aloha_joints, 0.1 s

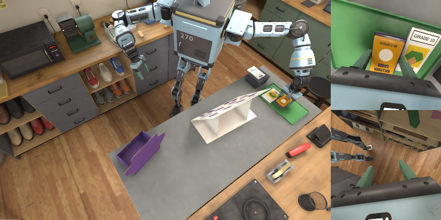R joints 89 57 -82 110 98 -72 -45, 425 -208 144, -2 40 -92, 100 7 1, 70. L joints 69 116 -106 88 111 -46 -67, 80 732 29, 1 0 -100, -48 -88 -1, 76. Torso joints 501. Base. Camera 1161 350 1114, -47 -25 -84, -48 88 1
[1.206, 2.017, -1.845, 1.528, 1.935, -0.810, -1.172, 0.69, 1.548, 1.001, -1.437, 1.925, 1.712, -1.254, -0.777, 0.64, 0.501, 0.000, 0.000, 0.000]

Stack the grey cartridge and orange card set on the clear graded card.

[1.197, 2.041, -1.809, 1.544, 1.930, -0.841, -1.169, 0.66, 1.548, 1.001, -1.437, 1.925, 1.712, -1.254, -0.777, 0.64, 0.502, 0.000, 0.000, 0.000]
